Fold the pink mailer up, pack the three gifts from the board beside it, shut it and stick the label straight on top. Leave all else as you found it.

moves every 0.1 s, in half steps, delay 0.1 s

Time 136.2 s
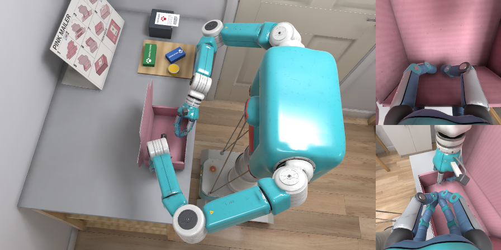C565 R506785368466560427454557568000t500494623i508500624m500507623r492500623e540764477 L486811347502600504581496558013t500515618i514500619m500488619r490500618e513739281

R500510419 L502494501499500497500
R498510427
R498510432
R498512448 L501498498
R500516477
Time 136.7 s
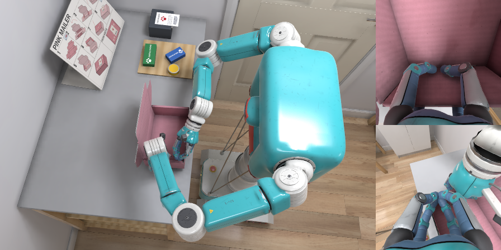C565 R505789346465562430456555571000t500494623i508500623m500507623r492500623e535768455 L486810348505600504581494558013t500515618i514500619m500488619r490500618e512739282

R502516497
R501518503
R501520503
R501522503
R498520503 Lt500484489i472500478m500527478r524500480
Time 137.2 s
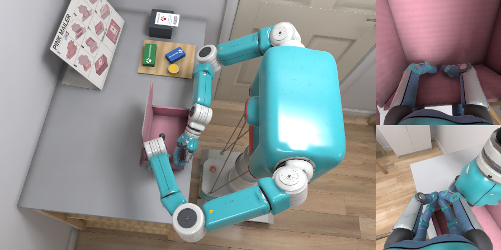C565 R506793343465562429456556570000t500494623i508500623m500506623r492500623e536771452 L486811347504600504581495558013t500515619i514500619m500488619r490500618e512739281

Lt500496497i487500492m500511492r508500494
Lt500510503i509500502m500489502r487500503
Rr504500498 Lt500515504i517500504m500481504r479500505
Rt500504498 Lt500516504i520500504m500479504r477500505
Rm500496497 Lt500508502i512500503m500486503r487500503
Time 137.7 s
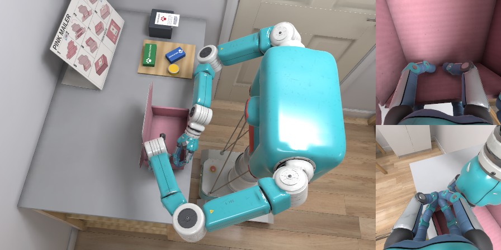C565 R505794343465561429456556570000t500493623i508500623m500506623r493500623e536771452 L486810348504600504581494558029t500524621i520500621m500481621r481500620e512739281

Ri495500497r503500498 Li504500501m500495501r495500501
Rt500503497
Lm500501500
Lt500499500r501500500
Ri496500498r502500498
Rm500497498
hold
L500480500t500497499i495500499m500505499r504500499
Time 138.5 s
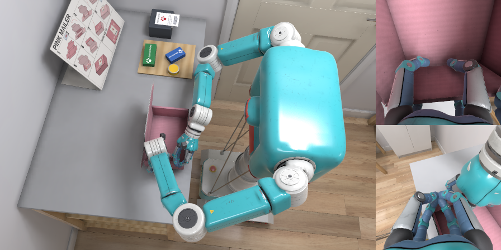C565 R505794343465561429456556570000t500493622i508500623m500506622r493500622e536771452 L486810348505600504581494558049t500531623i531500624m500469623r469500623e513739281

Rr501500499 L500450500t500488496i482500494m500517494r517500494
L496424500502500504500t500495500i494500500m500505500r505500500
Rm500498498 L490412497503500511500t500498501i497500501m500502501r502500501
L487426490491496511500t500499502m500499503r499500503
Rt500503498 L490462485469486505500t500492497i488500495m500512496r512500496
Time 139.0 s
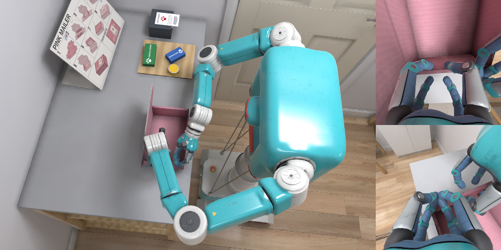C565 R505794343465561429456556570000t500493622i508500623m500506622r493500622e536771452 L485794347499600504581498558034t500524623i522500623m500477623r477500622e512731279

Rm500498499r500500499 L495496488465482501500t500498500i499500500m500501500r501500500
L499514495479490500500i502500501
L499522497r495500502
Rt500502499m500499499 L501524498i503500501
Rr499500500 L501522498
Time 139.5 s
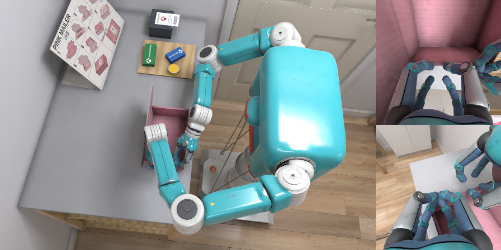C565 R505794343465561429456556570000t500493622i508500623m500506621r493500621e536771452 L484794345499599486576510565029t500521622i520500622m500478623r479500623e510728286

R499510502r499500500 L499524497t500502501i502500501
R500496516 L498506496503500499500t500509502i509500502m500494501r494500501
R501472542 L498474496510500499500t500511502i511500502r494500500
R498450572497496501500t500497499i501500498m500502499r497500500e493468577 L502452492518492497500t500515502i516500502m500491500r491500500
R499440594492492502500 L512450484523478492500t500508501i509500501m500493500r493500500
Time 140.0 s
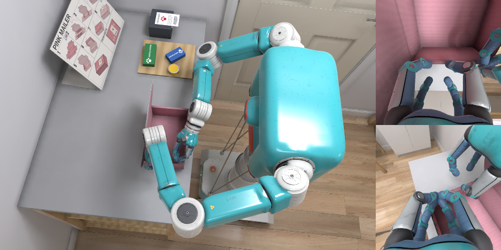C565 R505790349465562430456556571002t500493622i508500623m500507621r491500622e536770456 L483791344500600492575505566042t500529623i527500623m500473623r474500623e511727283

R497450609494488503500t500497499i501500499m500502500r498500500 L517464466526460487500t500505500i506500500m500493500r493500500
R491468612501484503500t500496501i504500501m500505502r496500501 L521476452530440485500t500504500i505500500m500493500r492500500
R485484607518476497500t500488502i513500502m500514503r488500502 L524482442530428485500t500505500i506500500m500492500r492500500
R483492601540468491500t500488502i514500502m500514502r487500502e490400554 L527484442528424484500t500507500i507500500m500491500r491500500
R481494597556466486500i510500501m500510501r491500501e478404518 L526486443526426483500t500504500i504500500m500495500r496500500
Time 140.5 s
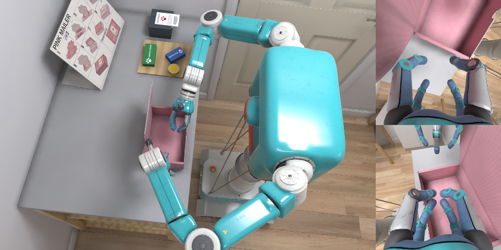C565 R502782379477567429445551566021t500483622i516500623m500516623r483500623e538754484 L488784334508598521533478592062t500538624i538500624m500462623r462500623e520726263

R478496603567470483500t500489500i513500500m500512500r488500500 L524490447522432485500t500506500i507500500m500493500r493500500
R478496607572478484500t500494500i507500500m500507500r494500500 L521492455519442488500
R485498602567486488500t500488500i512500500m500512500r488500500 L515494470512462491500
R494502587561494491500t500495500i506500500m500506500r494500500 L508496486506482497500
R504506569550498494500t500489500i512500500m500512500r488500500
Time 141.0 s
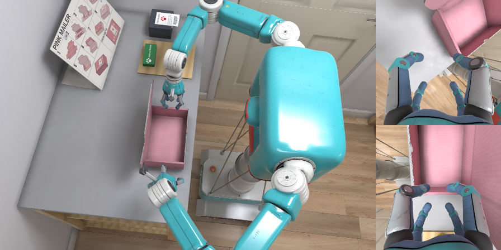C565 R497783407498597477435516574051t500468623i531500623m500532623r469500623e532731485 L493782323503592540482461590077t500545624i545500624m500455623r455500623e536725245

R510508559536500498500t500487500i514500500m500514500r486500500 L503498499
R510508570519500499500
R506508591509500501500
R499510610i502500500m500502500r498500500
R494510619
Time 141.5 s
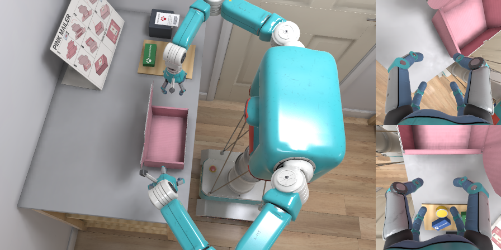C565 R498785429500600500435500576078t500454623i546500623m500546623r454500623e535725489 L494782322503591541481461590077t500545624i546500624m500455623r454500623e537724245

R495512622
R500520617
R504540610
R506550591
R506532550
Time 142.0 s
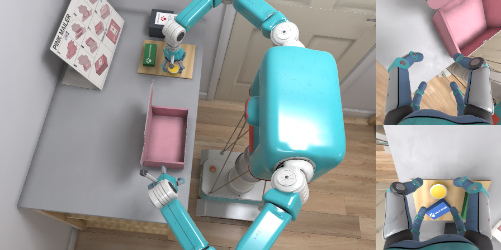C565 R497793461500600500435500576079t500454623i546500624m500546623r454500623e551726506 L494782322503591541481461590077t500545624i546500624m500455623r454500623e537724245

hold
L501498498
hold
R502502501
R502518501
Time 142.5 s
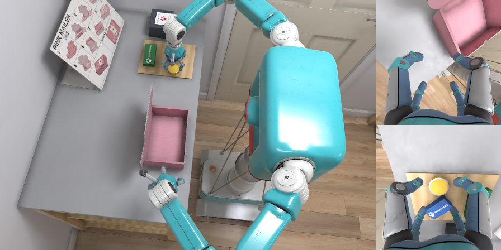C565 R498796464500600500435500576079t500454623i546500624m500546623r454500623e554727508 L493782322503591541481461590077t500545624i546500624m500455623r454500623e537724245

R503534499
R503540499
R503540499e491514492
R501538498500498500500e492514493 Le499494502
R501532498
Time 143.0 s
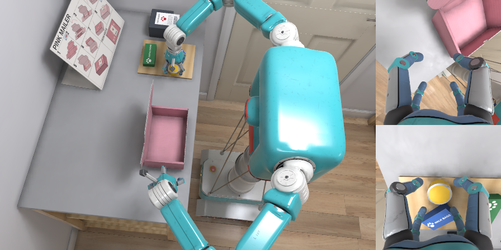C565 R498806464500600500435500576079t500454623i546500624m500546623r454500623e553731508 L494782322503591541481461590077t500545624i546500624m500455623r454500623e537724245

R502518501
hold
hold
Rt500506500i494500500m500494500r506500500
R503498499t500512500i488500500m500488500r512500500
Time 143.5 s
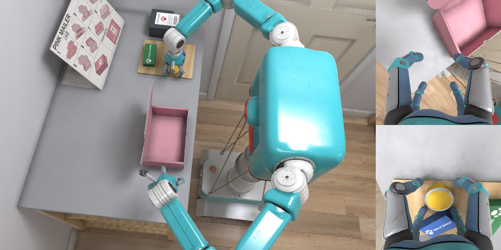C565 R498810464500600500434500575078t500454623i545500624m500546623r454500623e552733507 L494782322503591541481461590077t500545624i546500624m500455623r454500623e537723245

Rt500512500i488500500m500488500r512500500
Rt500512500i487500500m500488500r512500500
Rt500512500i487500500m500487500r513500500
Rt500512500i487500500m500487500r513500500
Rt500508497i486500495m500487495r513500495
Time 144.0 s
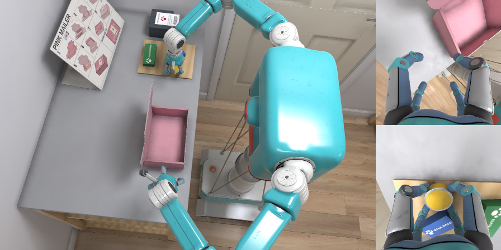C565 R498810464500600500434500575049t500470624i531500625m500532624r469500624e553733507 L494782322503591541481461590077t500545624i546500624m500455623r454500623e537724245

Rt500521490i469500484m500469484r530500484
Rt500531481i456500469m500456470r543500470
Rt500532480i456500468m500456469r544500469
Rt500532481m500456470r543500470
Rt500531482i457500469
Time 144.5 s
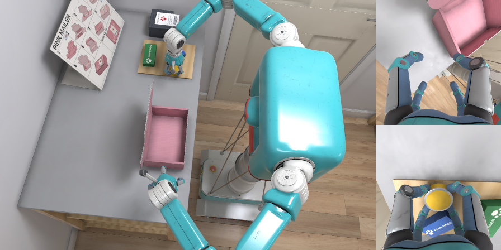C565 R498810464500600500434500575046t500471622i529500623m500530623r470500623e553733507 L494782322503591541481461590077t500545624i546500624m500455623r454500623e537724245

hold
hold
hold
hold
R502496501
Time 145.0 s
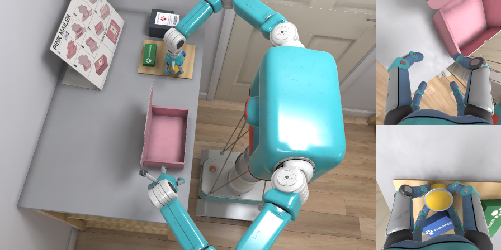C565 R498810464500600500434500575046t500471622i529500623m500530623r470500623e553733507 L493782322503591541481461590077t500545624i546500624m500455623r454500623e537724245

hold
R500496500
R500496500
hold
hold
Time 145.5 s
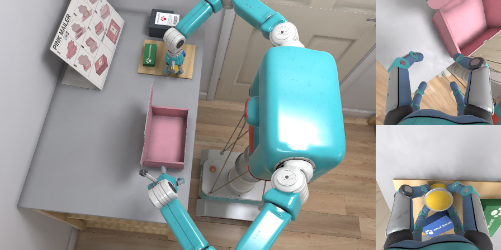C565 R498810464500600500434500575046t500471622i529500623m500530623r470500623e553733507 L493782322503591541481461590077t500545624i546500624m500455623r454500623e537724245

R503468499
R503432499
R501412487
R502410469
R504428437
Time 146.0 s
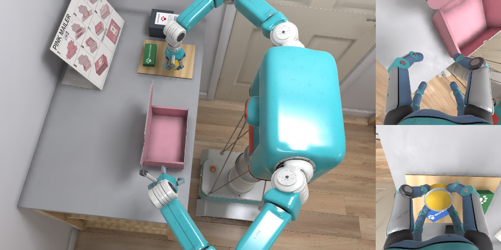C565 R498796462500600500434500575046t500471622i529500623m500530623r470500623e553728508 L494782322503591541481461590077t500545624i546500624m500455623r454500623e537724245

R503450403
R503468382
R502476376
R502482376
R499488377e437502418
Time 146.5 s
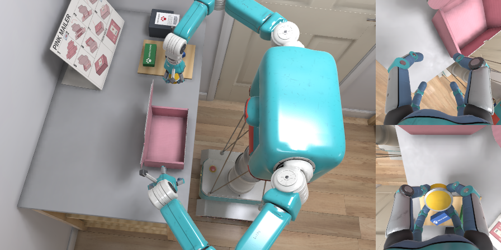C565 R499785434500600500434500575046t500471622i529500623m500530623r470500623e541725497 L493782322503591541481461590077t500545624i546500624m500455623r454500623e537724245

R495492377e442500412
R490496377
R485500378
R485506378
R482508379
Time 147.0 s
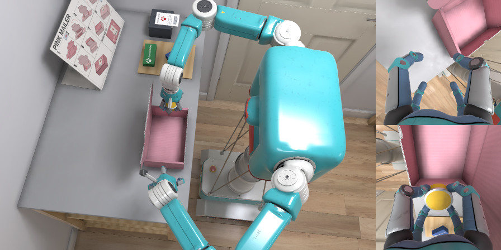C565 R496785401500600501434500575046t500471622i529500623m500530623r470500623e525726470 L494782322503591541481461590077t500545624i546500624m500455623r454500623e537723245

R483514382
R488538408
R493570448
R497586477
R501582494
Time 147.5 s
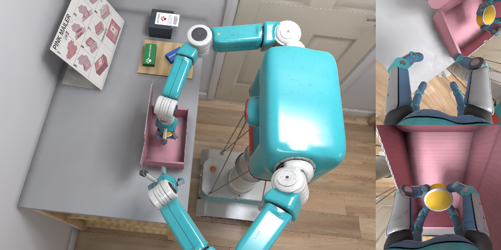C565 R492797377500600501434500575046t500471622i529500623m500530623r470500623e521732444 L494782322503591541481461590077t500545624i546500624m500455623r454500623e537723245

R504566498
R501546498t500528485i460501474m500459474r540501475
R500524500t500514495i479500492m500479492r521500492
R502508501t500499500i500500501m500500501r500500501
Rt500498500i501500500m500501500r499500500
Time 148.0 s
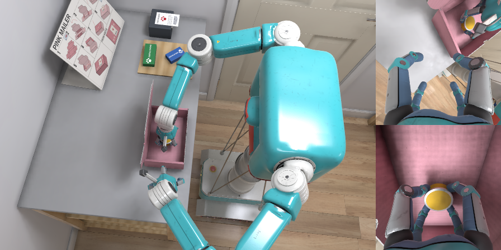C565 R492811376500600500434500575047t500470623i530500624m500531623r470500623e523741440 L493782322503591541481461590077t500545624i546500624m500455623r454500623e537723245

Rt500498500i502500500m500502500r498500500
Rt500497499i503500499m500503499r497500499
Rt500492500i509500499m500508499r492500499
hold
Ri505500500m500505500r495500500
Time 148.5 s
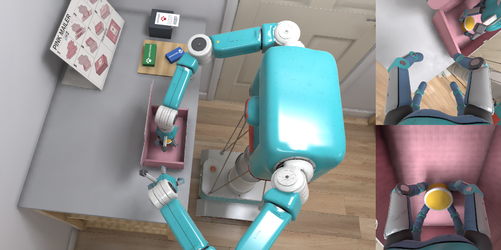C565 R492811376500600500434500575061t500463623i537500623m500537623r463500623e523741440 L493782322503591541481461590077t500545624i546500624m500455623r454500623e537723245

hold
hold
hold
R502456501
R503414499t500495500i504500500m500504500r496500500
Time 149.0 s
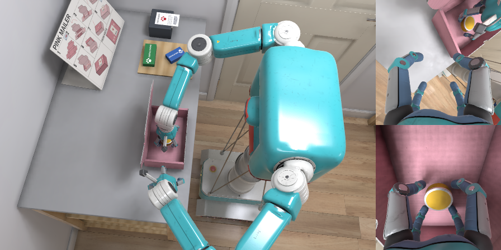C565 R493810376500600500434500575067t500460623i540500623m500540623r460500623e523741440 L493782322503591541481461590077t500545624i546500624m500455623r454500623e537723245

R500398500i505500500m500505500r495500500
R502406504500502500500i504500500m500504500r496500500
R507428532500508500500t500494500i506500500m500506500r494500500
R513452563501514498500t500496500i504500500m500504500r496500500
R517474591500522500500t500493500i507500500m500507500r492500500
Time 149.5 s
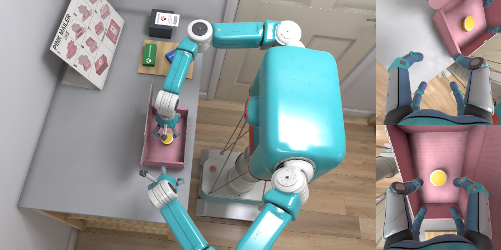C565 R493787381499600500437499578080t500453623i546500624m500546623r454500623e521729446 L493782322503591541481461590077t500545624i546500624m500455623r454500623e537723245

R520486606500526500500t500497500i504500500m500504500r496500500
R520492613501528498500t500493501i508500500m500508500r492500500
R519494612501528498500t500497501i504500500m500504500r496500500
R516496613500530500500t500495500i505500500m500505500r495500500
R510496612500534500500r497500500
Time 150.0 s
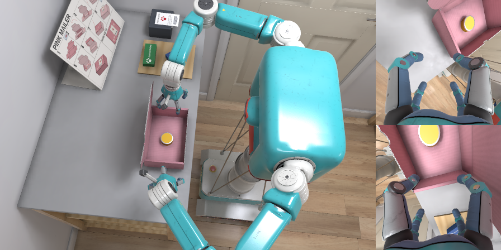C565 R497785410500600500458500591095t500446624i554500624m500554624r446500623e527726474 L493782322503591541481461590077t500545624i546500624m500455623r454500623e537723245

R489498607501540498500i503500500m500503500r497500500
R466500603501546498500t500498500i503500500m500502500r497500500
R444502597500550500500r498500500
R433502588500550500500t500498500m500502500r498500500
R428502585500550500500
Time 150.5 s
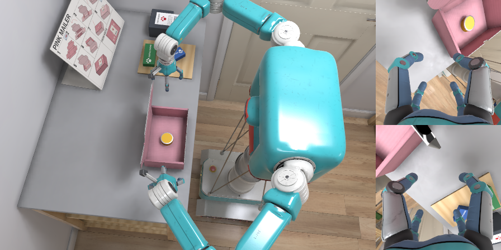C565 R489785439500600500499500600102t500442623i558500624m500557624r442500623e537725492 L493782322503591541481461590077t500545624i546500624m500455623r454500623e537723245

R426504584500550500500i502500500
R431506585502552501500t500499500
R438508591502554501500
R462514598502552501500
R484520604502552501500
